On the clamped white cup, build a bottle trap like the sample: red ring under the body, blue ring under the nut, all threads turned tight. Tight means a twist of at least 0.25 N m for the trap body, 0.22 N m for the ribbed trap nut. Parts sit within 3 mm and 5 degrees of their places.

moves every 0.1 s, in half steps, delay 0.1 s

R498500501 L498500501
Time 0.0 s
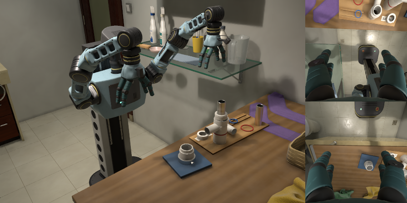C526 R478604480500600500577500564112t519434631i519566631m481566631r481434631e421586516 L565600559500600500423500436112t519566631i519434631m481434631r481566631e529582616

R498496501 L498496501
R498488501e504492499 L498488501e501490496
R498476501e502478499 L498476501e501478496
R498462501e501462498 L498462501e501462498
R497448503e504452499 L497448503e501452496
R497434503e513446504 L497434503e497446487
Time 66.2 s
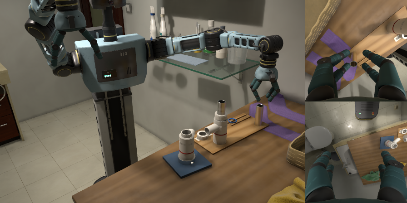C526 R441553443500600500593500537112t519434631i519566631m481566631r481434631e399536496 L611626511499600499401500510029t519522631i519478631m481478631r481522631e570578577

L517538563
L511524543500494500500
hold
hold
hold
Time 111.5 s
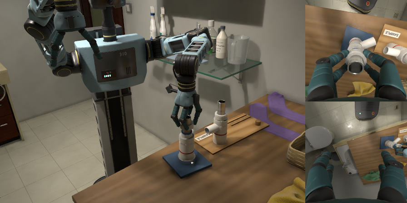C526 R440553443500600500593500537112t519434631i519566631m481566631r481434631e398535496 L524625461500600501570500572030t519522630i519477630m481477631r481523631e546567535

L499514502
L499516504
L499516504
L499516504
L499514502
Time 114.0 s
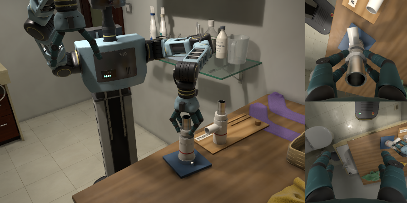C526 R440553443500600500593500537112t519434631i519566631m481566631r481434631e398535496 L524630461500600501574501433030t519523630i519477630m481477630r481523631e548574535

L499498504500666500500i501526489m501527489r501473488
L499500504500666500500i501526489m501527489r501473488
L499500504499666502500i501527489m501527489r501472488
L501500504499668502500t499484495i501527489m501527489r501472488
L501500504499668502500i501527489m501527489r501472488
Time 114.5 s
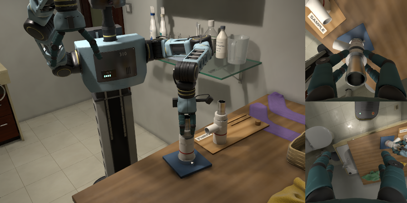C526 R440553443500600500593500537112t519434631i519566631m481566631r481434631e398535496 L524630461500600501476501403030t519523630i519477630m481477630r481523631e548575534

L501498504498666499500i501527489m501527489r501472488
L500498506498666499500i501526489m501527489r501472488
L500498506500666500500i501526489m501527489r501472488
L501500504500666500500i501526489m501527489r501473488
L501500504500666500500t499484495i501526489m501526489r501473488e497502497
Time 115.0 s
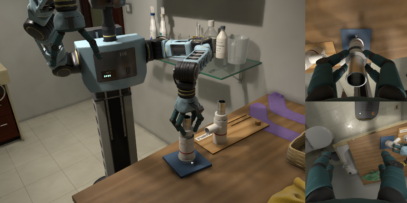C526 R440553443500600500593500537112t519434631i519566631m481566631r481434631e398535496 L524630461500600500403500476030t519523630i519477630m481477630r481523631e548577534

L501500504500666500500i502526489m502526489r501473488
L500500506500666500500i502526489m502526489r502473488
L501500504500666500500i502526489m502526489r502473488
L501500504500666500500t500488497i501520493m501520493r501479493
L501500504500668500500t500496499i500507498m500507498r500493498
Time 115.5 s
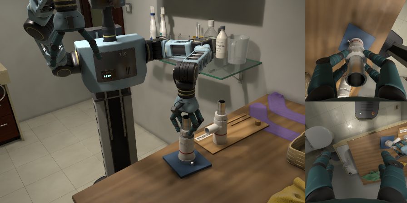C526 R440553443500600500593500537112t519434631i519566631m481566631r481434631e398535496 L524631461500600500433500575030t519523630i519477630m481477630r481523631e548578534

L500498506500660500500t500501500i500499500m500499500r500501500
L501498504500618500500t500503500i500497500m500497500r500503500
L501498504500572500500t500505500i500497500m500496500r500504500
Li500498500
hold
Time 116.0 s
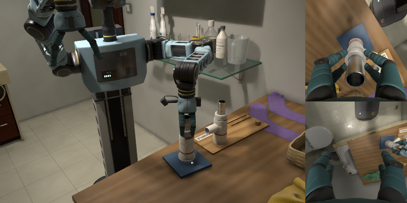C526 R441553443500600500593500537112t519434631i519566631m481566631r481434631e398535496 L524630461500600500510500600039t519527631i519472631m481472631r481527631e549579535

hold
Lr500501500
hold
L499498502500492500500
L499498502500450500500
L499498502500404500500
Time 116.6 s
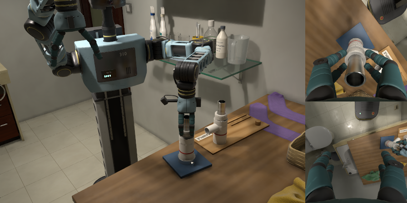C526 R440553443500600500593500537112t519434631i519566631m481566631r481434631e398535496 L524630461500600500511500599041t519528630i519471631m481471631r481529631e549579534

L499500502500364500500
L499500502500346500500e496490499
L499500504500338500500t500501500i500499500r500501500
L499498504500334500500m500499500
L499498504500334500500
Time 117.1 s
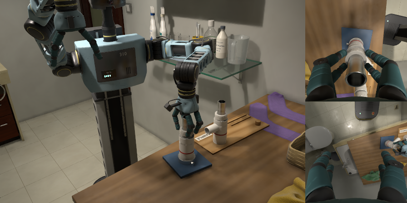C526 R440553443500600500593500537112t519434631i519566631m481566631r481434631e398535496 L524631461500600500431500572042t519529630i519471631m481471631r481529631e548577534

L499498502500332500500
L499498502500334500500
L499498502500334500500
L499498502500334500500
L499498502500332500500
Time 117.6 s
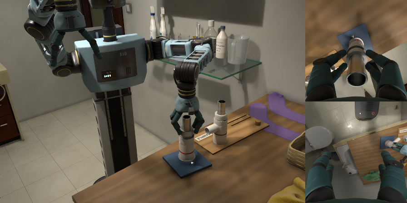C526 R440553443500600500593500537112t519434631i519566631m481566631r481434631e398535496 L524630461500600500404500473043t519529630i519470631m481470631r481529631e548577535

L499498502500332500500e495490496
L499500504501332498500
L499500504501334498500
L497500503500334500500
L498498501500334500500
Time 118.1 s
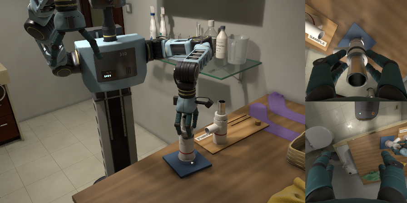C526 R440553443500600500593500537112t519434631i519566631m481566631r481434631e398535496 L524631462500600500480500402043t519529630i519470631m481470631r481529631e548575535

L499498502500332500500
L499498502500332500500e493486496
L499498502500332500500
L499498502500334500500
L499498502500334500500
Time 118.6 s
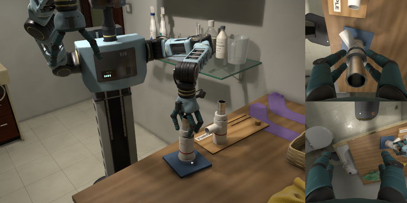C526 R441553443500600500593500537112t519434631i519566631m481566631r481434631e398535496 L524630461500600500578500437043t519529630i519470631m481470631r481529631e548572535

L499498502500334500500
L499500504500332500500
L499500504500332500500
L499498502500340500500t499496500i500505500m500505500r500496500
L499498502500374500500
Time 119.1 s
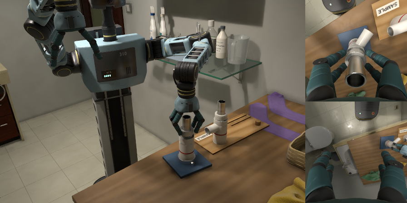C526 R440553443500600500593500537112t519434631i519566631m481566631r481434631e398535496 L524631461500600500587500549041t519528630i519471631m481471631r481529631e547571535

L499498502500416500500t500496500r500496500
L499500502500454500500t500496500i500499500m500499500r500496500
Lt500499500i500501500m500501500r500498500
Lt500493499i500514497m500514497r500488497
Lt500485495i500527490m500527491r500476491
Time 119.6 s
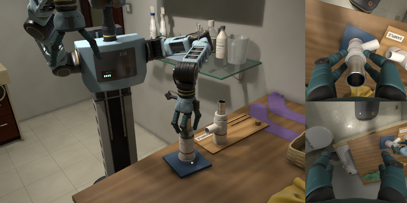C526 R440553443500600500593500537112t519434631i519566631m481566631r481434631e398535496 L524630461500600500564500577035t518524631i519474631m481473631r481524631e547570535

Lt500485495
L501498504i500524491m500523492r500478492
L501498504500508500500t500488496i500522492m500521493r500480493
L501498504500548500500i500521492m500520493
L501498504500596500500t500487495i500524491m500523491r500477491e499504498
